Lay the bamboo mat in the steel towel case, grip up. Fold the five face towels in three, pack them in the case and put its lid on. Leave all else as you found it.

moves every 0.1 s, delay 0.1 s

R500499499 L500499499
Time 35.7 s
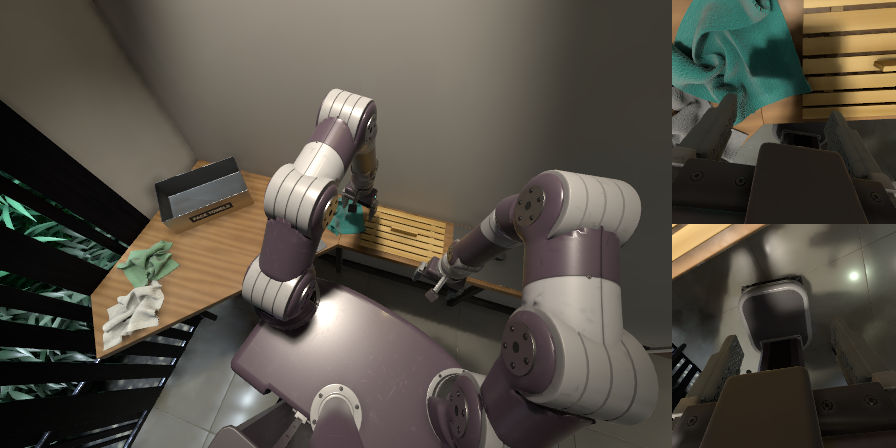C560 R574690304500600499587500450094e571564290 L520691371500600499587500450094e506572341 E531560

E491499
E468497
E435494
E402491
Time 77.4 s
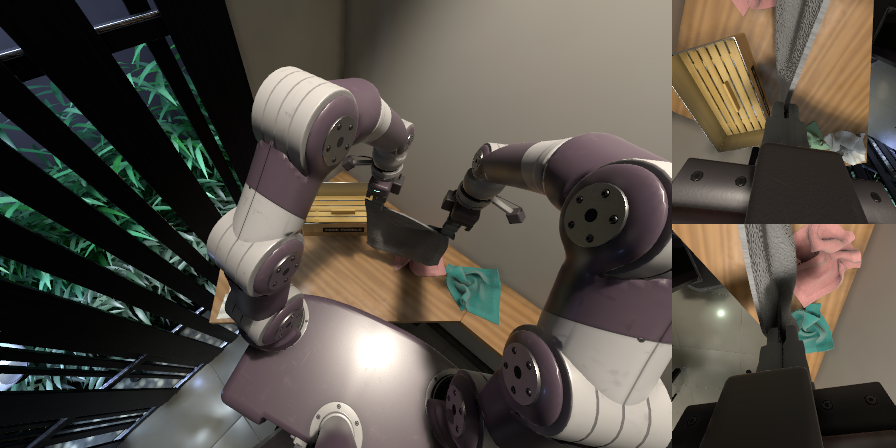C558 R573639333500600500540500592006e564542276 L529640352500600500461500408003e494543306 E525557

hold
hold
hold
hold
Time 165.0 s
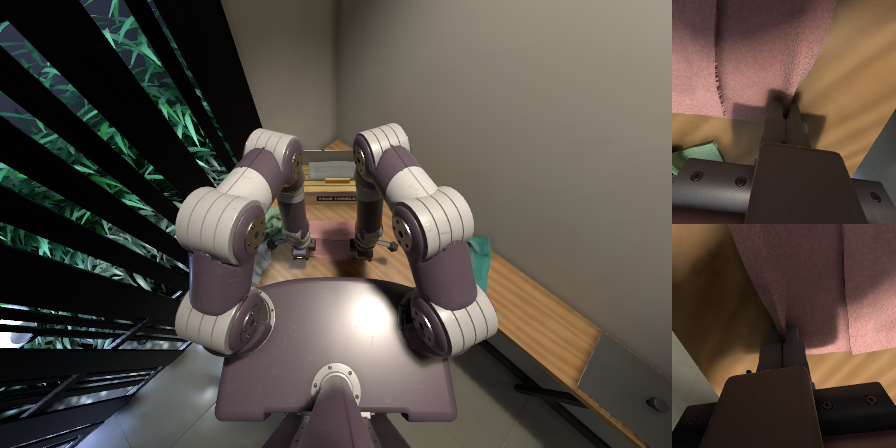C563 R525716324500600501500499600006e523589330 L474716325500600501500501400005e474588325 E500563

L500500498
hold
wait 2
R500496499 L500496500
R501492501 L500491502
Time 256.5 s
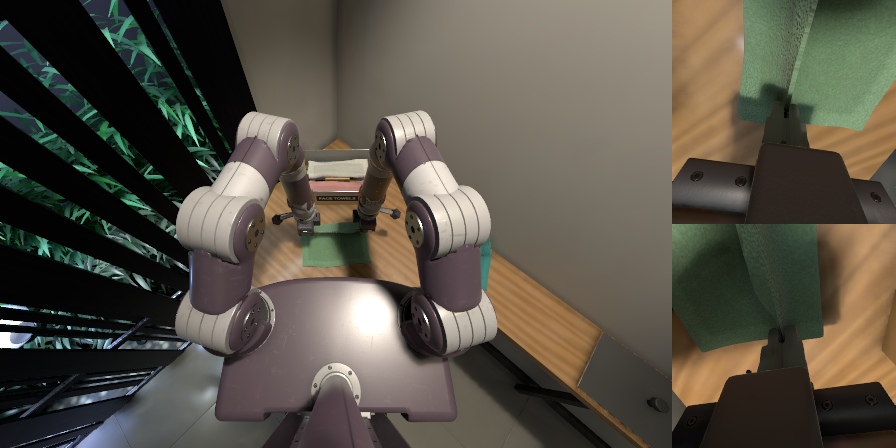C563 R527708346500600500494500600005e531583330 L477707342500600501506501400003e474582327 E500563

R500507494 L499508493
L498505495
L498502497
hold
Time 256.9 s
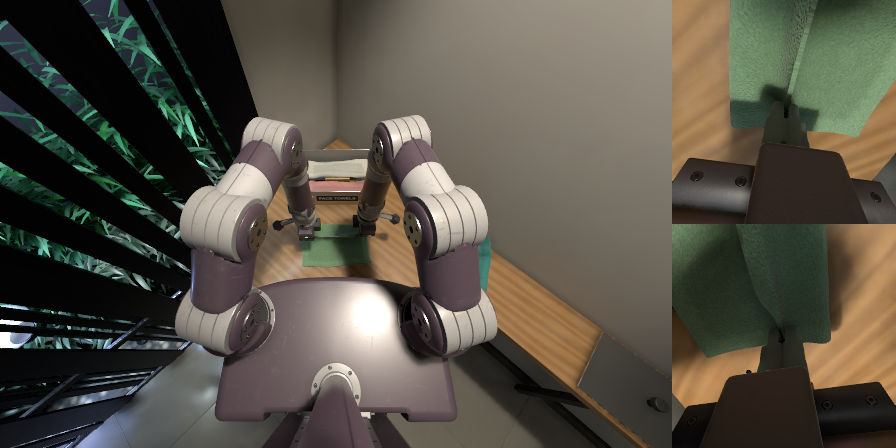C563 R527711344500600500494500600005e531585331 L477711339500600501506501400003e474584327 E500563

L499500498499499500500
hold
hold
R500500499500500500510 L498500498500500500510
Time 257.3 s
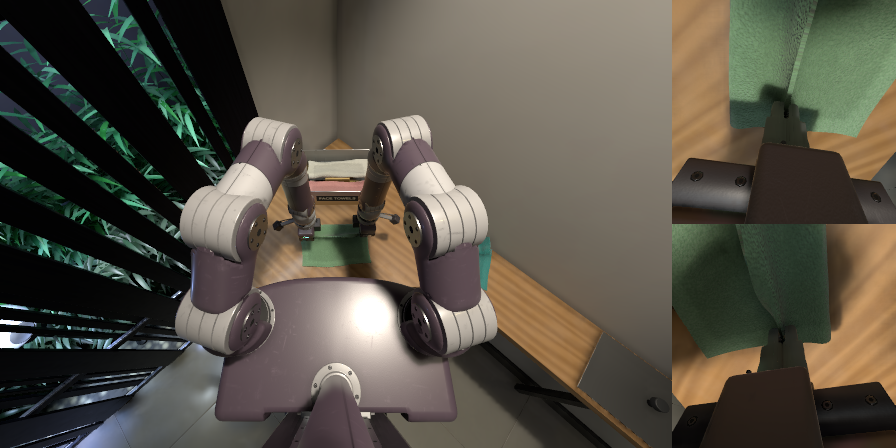C563 R527711344500600500494500600005e531585331 L477711339500600500507500400003e474584327 E500563

R500499497500500500522 L498500497500500500523
R500499497 L499500496
R499499497 L500500496
hold
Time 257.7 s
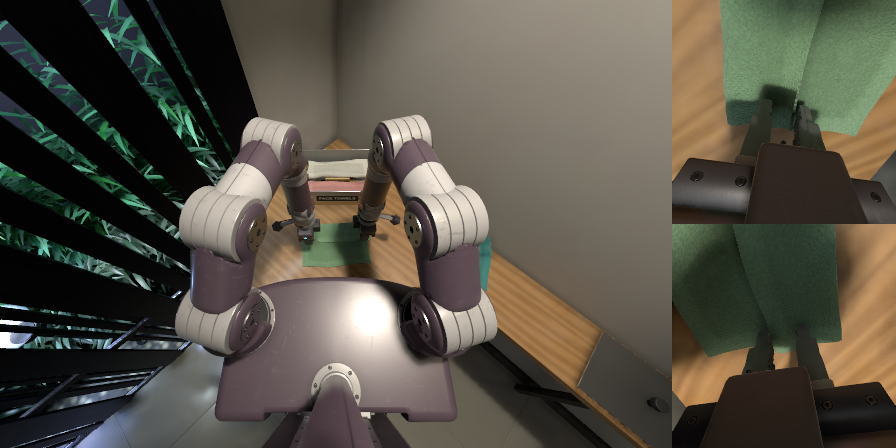C563 R527711343500600500494500600027e531585331 L477711339500600500507500400026e474584327 E500563

R500499498 L500499499
R500499499
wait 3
R499500499
L499500499
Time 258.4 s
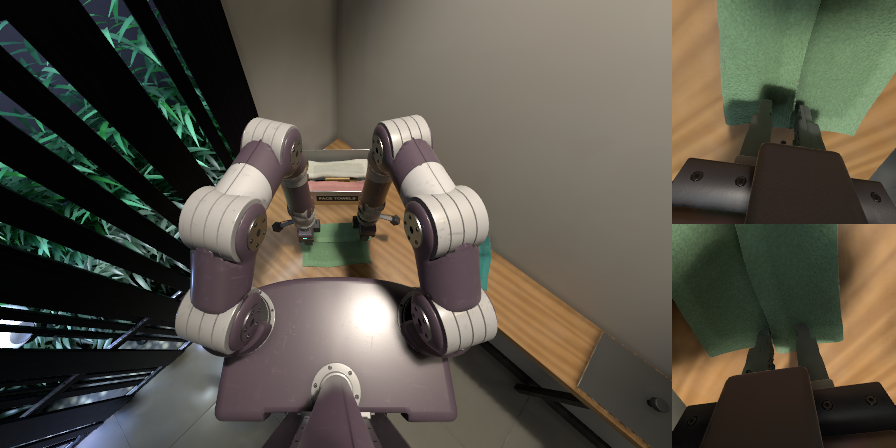C563 R527711343500600500494500600027e531584330 L477711338500600500507500400026e474584327 E500563

R499499499
hold
hold
hold
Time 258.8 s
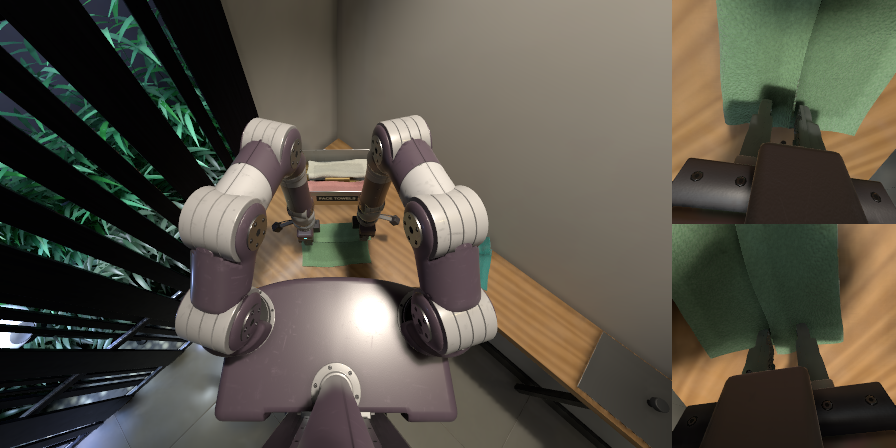C563 R526711343500600500494500600027e530585330 L477711338500600500507500400026e474584327 E500563

R500494498 L500494499
R500489498501500500505 L500488498500500500505
R500484495 L500484497
R500482492500500499507 L500482496500500500507
R500484487 L500484492
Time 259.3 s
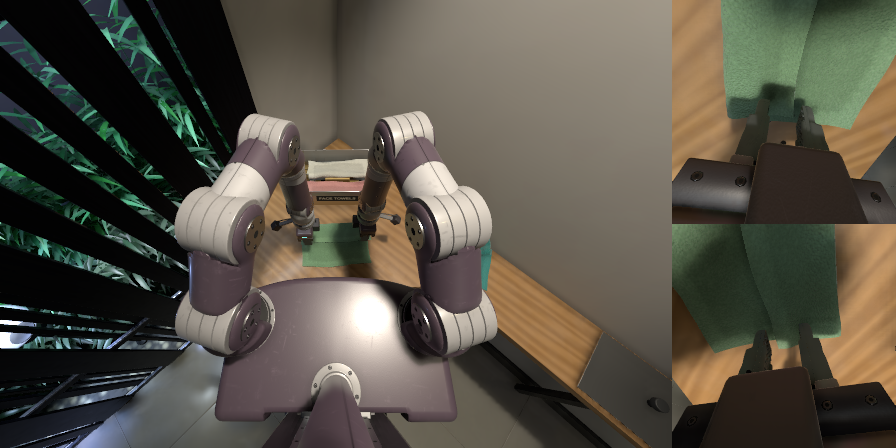C563 R526707342500600500494499600032e531581329 L477707338500600500507500400031e474581326 E500563

R501488483500500500507 L500487486500500500508
R501492478 L500491478
R501495474e499496497 L500495473e502494484
R501499474 L500500473
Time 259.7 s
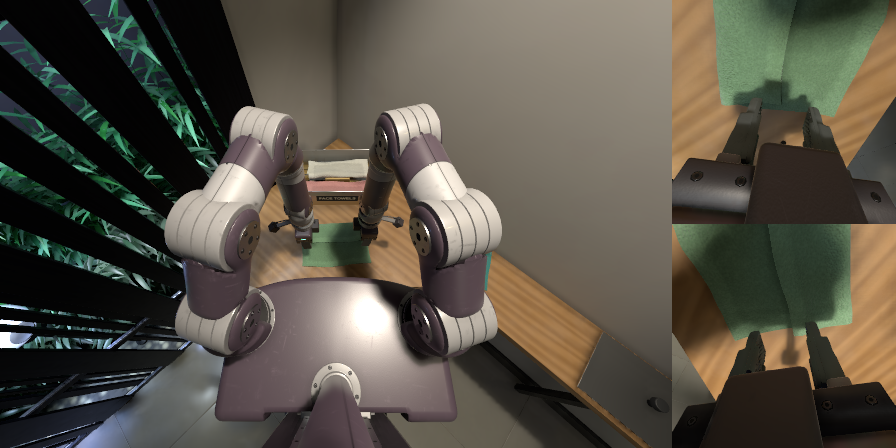C563 R527702336500600500494500600045e530575325 L477702332500600500507500400045e474575322 E500563

R501504475499500500504 L500504474500500500504
R501509477 L501509476
R501513478 L501513478
R501513482 L501513482
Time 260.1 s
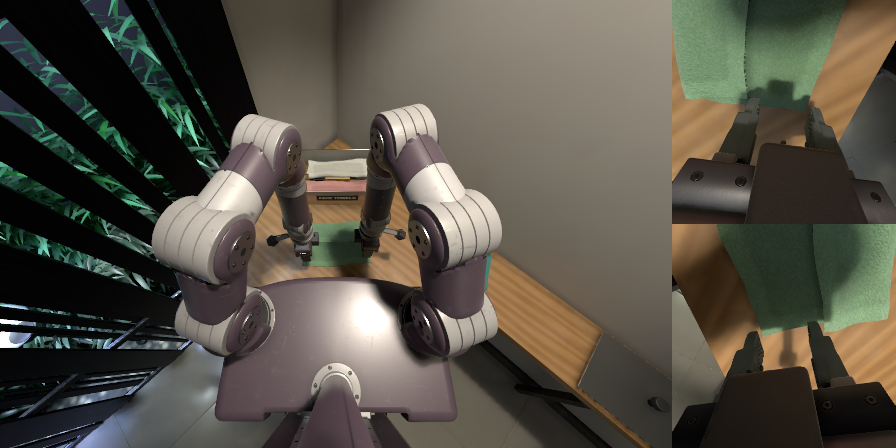C563 R528703326500600500494500600049e528575325 L477703322500600501507501400049e476576318 E500563

R500511487 L501511487
R500506493 L500506493
R500502497e519505446
Re520502446 L500499499
